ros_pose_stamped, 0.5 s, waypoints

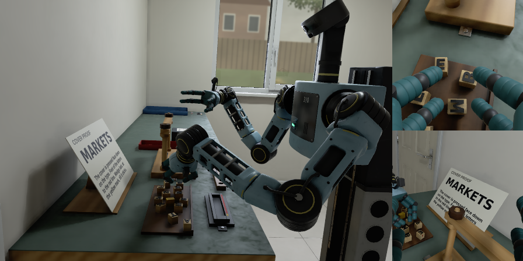R 453 -280 283, 67 74 -7, 74 -65 19, 112, tips 19 -66 131, 19 66 131, -19 66 131, -19 -66 131. L 508 6 70, 17 -70 -70, -97 -24 0, 29, tips 19 22 131, 19 -22 130, -19 -23 130, -19 23 130. Base. Camera 496 932 403, -4 -98 -19, -100 3 5
right_pose: {position: {x: 0.4527, y: -0.2802, z: 0.2832}, orientation: {x: -0.638, y: -0.359, z: -0.646, w: 0.217}}
right_gripper: {position: 0.1117}
right_thumb: {thumb_x: 0.0186, thumb_y: -0.0658, thumb_z: 0.1312}
right_index: {index_x: 0.0186, index_y: 0.0657, index_z: 0.1312}
right_middle: {middle_x: -0.0186, middle_y: 0.0657, middle_z: 0.1312}
right_ring: {ring_x: -0.0186, ring_y: -0.0657, ring_z: 0.1312}
left_pose: {position: {x: 0.5083, y: 0.0060, z: 0.0698}, orientation: {x: 0.724, y: -0.569, z: 0.306, w: 0.240}}
left_gripper: {position: 0.0285}
left_thumb: {thumb_x: 0.0186, thumb_y: 0.0223, thumb_z: 0.1305}
left_index: {index_x: 0.0186, index_y: -0.0224, index_z: 0.1303}
left_middle: {middle_x: -0.0186, middle_y: -0.0225, middle_z: 0.1303}
left_ring: {ring_x: -0.0186, ring_y: 0.0225, ring_z: 0.1303}
base: {forward: 0.0000, left: 0.0000, turn_left: 0.000}

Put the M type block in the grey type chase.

right_pose: {position: {x: 0.4531, y: -0.2797, z: 0.2831}, orientation: {x: -0.637, y: -0.359, z: -0.646, w: 0.217}}
left_pose: {position: {x: 0.5102, y: 0.0039, z: 0.0518}, orientation: {x: 0.729, y: -0.565, z: 0.306, w: 0.236}}
left_gripper: {position: 0.0330}
left_thumb: {thumb_x: 0.0186, thumb_y: 0.0249, thumb_z: 0.1313}
left_index: {index_x: 0.0186, index_y: -0.0250, index_z: 0.1316}
left_middle: {middle_x: -0.0186, middle_y: -0.0242, middle_z: 0.1316}
left_ring: {ring_x: -0.0186, ring_y: 0.0242, ring_z: 0.1316}
base: {forward: 0.0004, left: -0.0001, turn_left: -0.001}
